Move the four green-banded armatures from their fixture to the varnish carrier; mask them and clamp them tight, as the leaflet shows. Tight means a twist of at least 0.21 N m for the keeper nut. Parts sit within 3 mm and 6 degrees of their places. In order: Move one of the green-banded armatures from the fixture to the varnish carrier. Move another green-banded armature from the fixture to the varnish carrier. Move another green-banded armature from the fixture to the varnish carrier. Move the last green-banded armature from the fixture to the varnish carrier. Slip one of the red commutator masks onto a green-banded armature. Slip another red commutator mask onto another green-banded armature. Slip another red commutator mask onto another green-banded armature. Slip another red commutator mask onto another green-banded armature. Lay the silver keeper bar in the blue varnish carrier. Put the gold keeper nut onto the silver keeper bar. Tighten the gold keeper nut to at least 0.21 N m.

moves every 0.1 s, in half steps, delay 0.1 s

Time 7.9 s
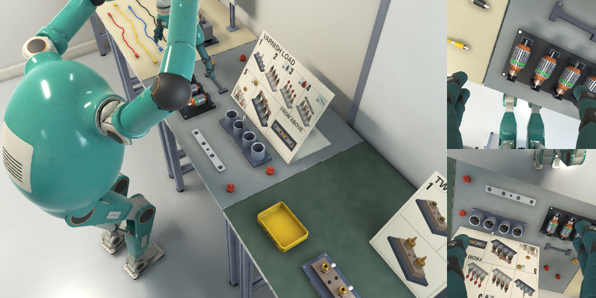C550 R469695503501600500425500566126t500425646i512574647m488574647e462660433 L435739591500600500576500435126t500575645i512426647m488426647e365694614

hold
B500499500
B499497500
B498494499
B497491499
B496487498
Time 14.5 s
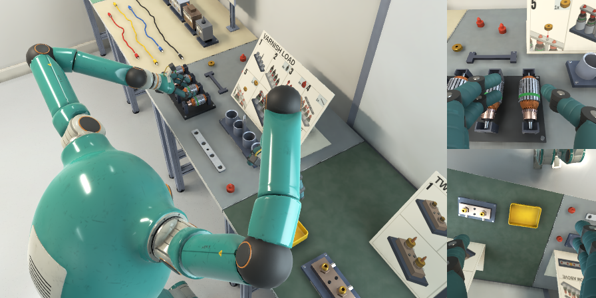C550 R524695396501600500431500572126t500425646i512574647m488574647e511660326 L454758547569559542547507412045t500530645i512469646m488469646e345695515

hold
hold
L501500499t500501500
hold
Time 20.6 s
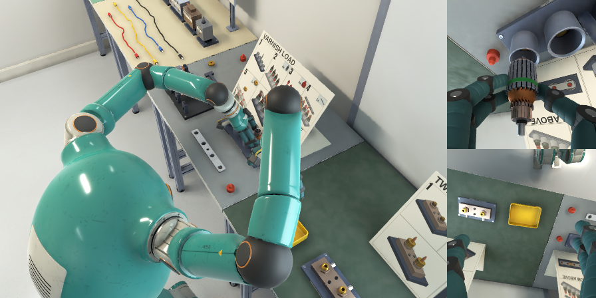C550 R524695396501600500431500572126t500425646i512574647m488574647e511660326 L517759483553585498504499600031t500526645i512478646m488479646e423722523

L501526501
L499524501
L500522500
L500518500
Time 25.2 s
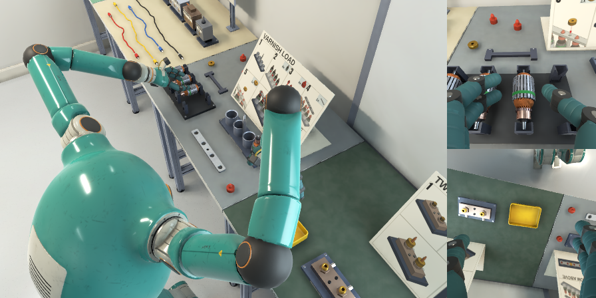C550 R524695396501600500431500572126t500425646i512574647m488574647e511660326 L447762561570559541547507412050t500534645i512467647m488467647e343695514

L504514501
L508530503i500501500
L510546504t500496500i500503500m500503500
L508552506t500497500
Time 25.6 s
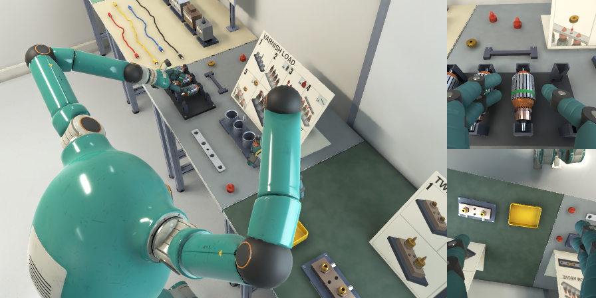C550 R524695396501600500431500572126t500425646i512574647m488574647e511660326 L448765561569559542547507412050t500534645i512467647m488467647e344696515

L504542504t500496499i500504499m500504499
L501526501t500490498i500509498m500509498
L500512500t500496500i500505500m500505500
L500506500t500502501i500504501m500503501
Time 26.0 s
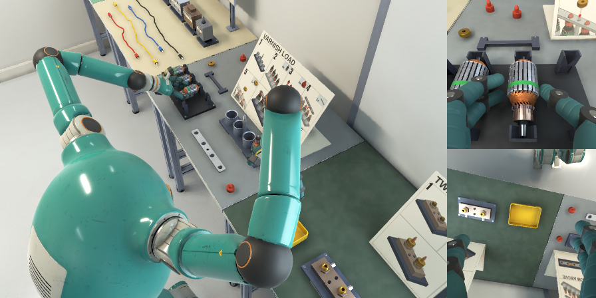C550 R524695396501600500431500572126t500425646i512574647m488574647e511660326 L449773562569559542547507412043t500530645i512471646m488471646e347701518

Li500503501m500503501
Li500504500m500504500
Li500501500m500505500
Lm500505500
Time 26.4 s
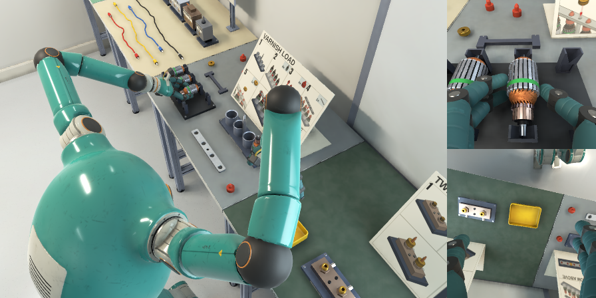C550 R524695396501600500431500572126t500425646i512574647m488574647e511660326 L449775562569559542547507412037t500531645i512476647m488477646e347701519

Li500499500m500504500
Lt500494499i500505499m500504499
Lt500482495i500514496m500512496
Lt500474491i500521493m500519493
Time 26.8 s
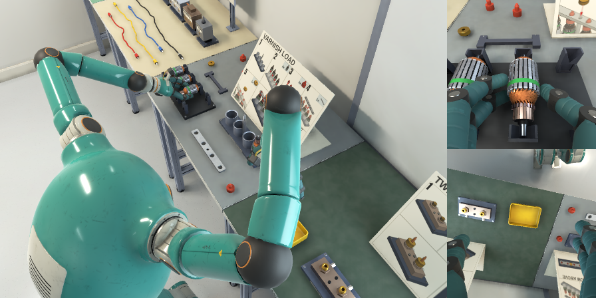C550 R524695396501600500431500572126t500425646i512574647m488574647e511660326 L449775562569559542547507412036t500530645i512476647m488479647e347701519

L501496499t500481493i500516494m500515494
L500480500t500480493i500518494m500517494
L500462500500498500500t500479493i500519494m500518494
L503450497493492501500t500476491i500521492m500520492
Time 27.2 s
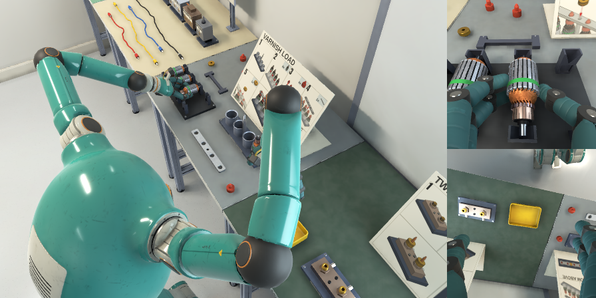C550 R524695396501600500431500572126t500425646i512574647m488574647e511660326 L449773562569559542547507412031t500527645i512478646m488481646e347701518

L506446492483486503500t500473489i500523491m500522491
L507446490479484504500t500472489i500524491m500523491
L517444478469478505500
L531440458455468508500
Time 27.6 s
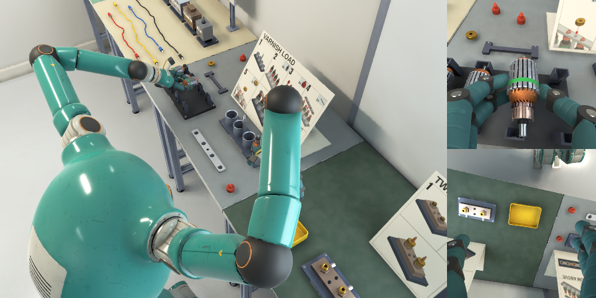C550 R524695396501600500431500572126t500425646i512574647m488574647e511660326 L450762561564565542555499416031t500527645i512478646m488481646e346697517

L547446434448462509500e552502530
L559460423446460511500e576506540
L564466417446458511500
L564470414446458511500
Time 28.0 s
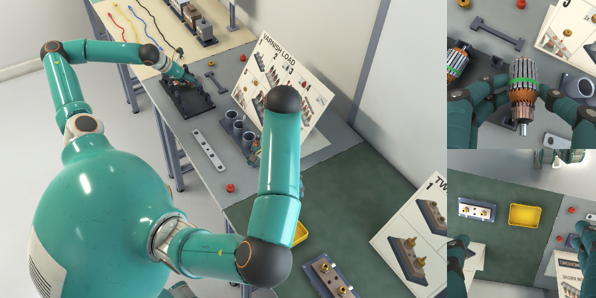C550 R524695396501600500431500572126t500425646i512574647m488574647e511660326 L459752548549582530575477438031t500527645i512478646m488481646e356697522

L563470416448458512500
L564470417446458511500
L564472417448458509500e593498512
L563472419448460509500e589494505
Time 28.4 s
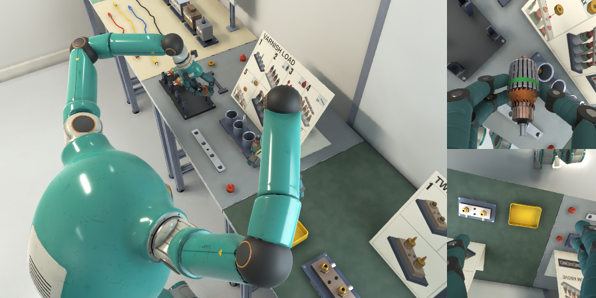C550 R524695396501600500431500572126t500425646i512574647m488574647e511660326 L472746528535594507592468477031t500527645i512478646m488481646e378699529

L567476420446460511500e585498501
L571482424446460511500
L578490429446460511500
L584498431448460509500
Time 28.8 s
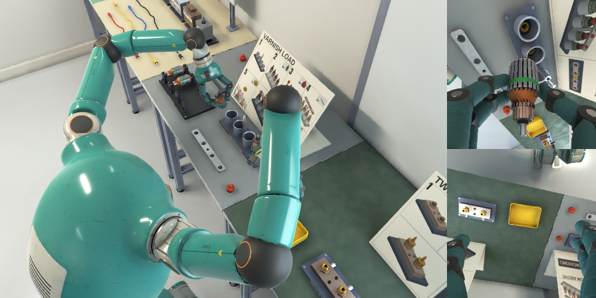C550 R524695396501600500431500572126t500425646i512574647m488574647e511660326 L487741510528593478595475519031t500527645i512478646m488481646e397699529

L583510441453462509500
L574526455460468508500
L557544478473478504500
L534560503487490501500
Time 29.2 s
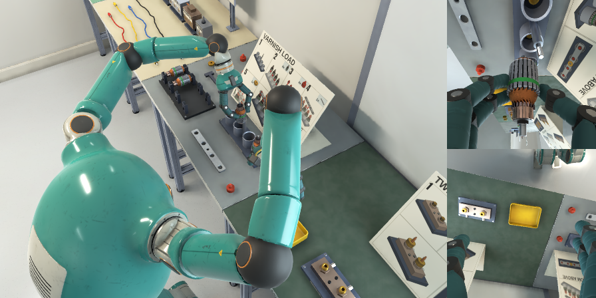C550 R524695396501600500431500572126t500425646i512574647m488574647e511660326 L504743496530584455587495550031t500527645i512478646m488481646e413705527

L518558516
L510546513
L507526507
L503510503
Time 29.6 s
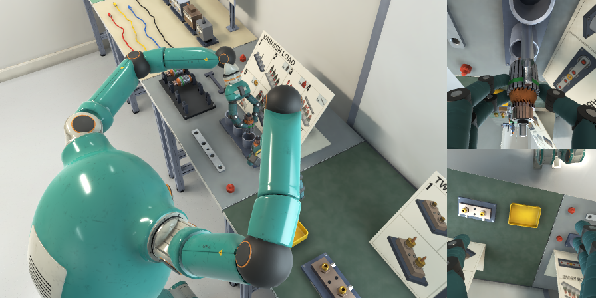C550 R524695396501600500431500572126t500425646i512574647m488574647e511660326 L510755498532581451584499554031t500527645i512478646m488481646e417713526

hold
hold
L499500499
L499508496506500503500
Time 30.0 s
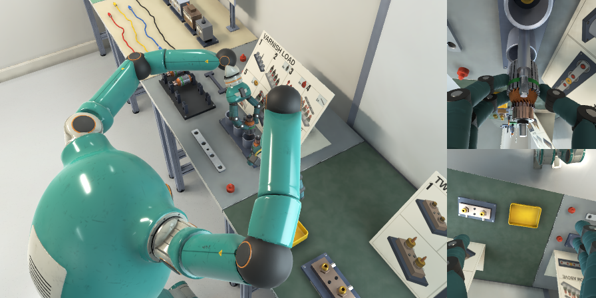C550 R524695396501600500431500572126t500425646i512574647m488574647e511660326 L510757498532581451584499554031t500527645i512478646m488481646e417713526

L499518493511500506500
L499522493508500506500
L499524496
L500522500
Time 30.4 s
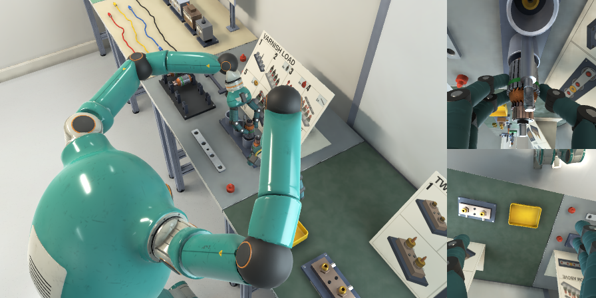C550 R524695396500600500431500572126t500425646i512574647m488574647e511660326 L510761497529585456584499554031t500527645i512478646m488481646e418713525

L500520500
L500520500
L500518500
hold
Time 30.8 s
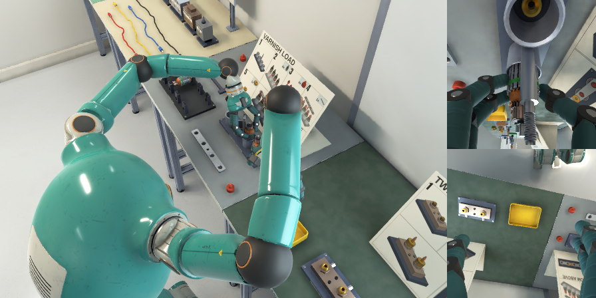C550 R524695396501600500431500572126t500425646i512574647m488574647e511660326 L510766497529585456584499554031t500527645i512478646m488481646e418716525

L500502500
L500500500
hold
L500502500t500478493i500518494m500517494
Lt500492498i500506498m500506498
L500502500t500501500i500499500m500499500
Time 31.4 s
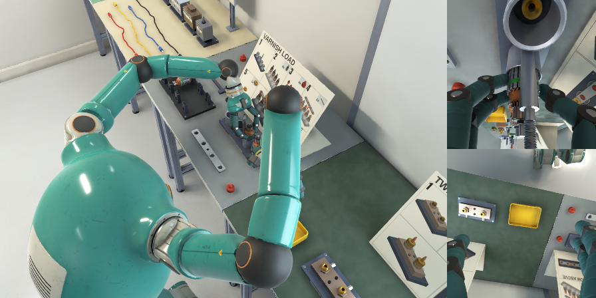C550 R524695396501600500431500572126t500425646i512574647m488574647e511660326 L510767497529585456584499554031t500527645i512478646m488481646e418716525

L500502500t500502500i500498500m500498500
Lt500503500i500497500m500497500
L500498500t500503500i500496500m500496500
L499494501t500508500i500491500m500488500
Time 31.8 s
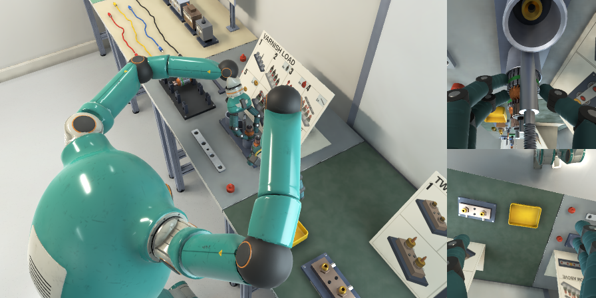C550 R524695396501600500431500572126t500425646i512574647m488574647e511660326 L510767497529585456584499554036t500530645i512475647m488478647e418716525

L494482508t500505500m500490500
L489468517t500501500i500495500
L481446530
L473428541503502500500e476458507
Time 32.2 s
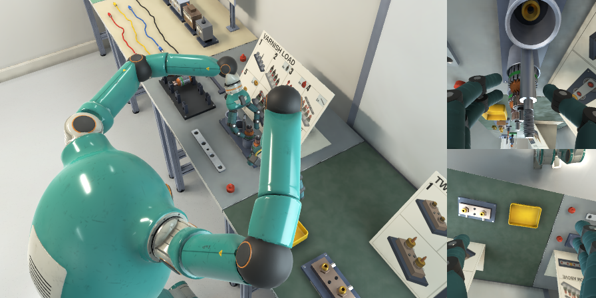C550 R524695396501600500431500572126t500425646i512574647m488574647e511660326 L509764499529585456584499554051t500536645i512468647m488468647e417715526

L457426553513510499500e466452508
L444436563524518496500e457454508
L434458567535530493500
L427480566544538490500
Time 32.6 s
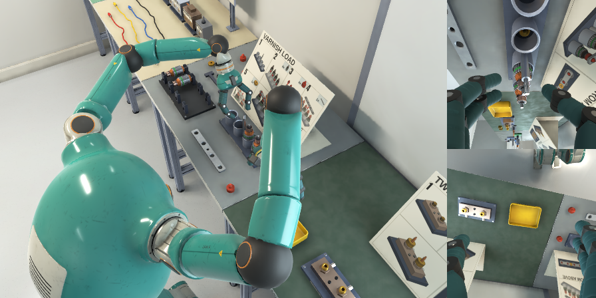C550 R524695396501600500431500572126t500425646i512574647m488574647e511660326 L500749510528588462588493547050t500534645i512467647m488467647e410705527

L424496566550540491500
L424494566551540492500
L424494566550540491500
L426496564550540491500
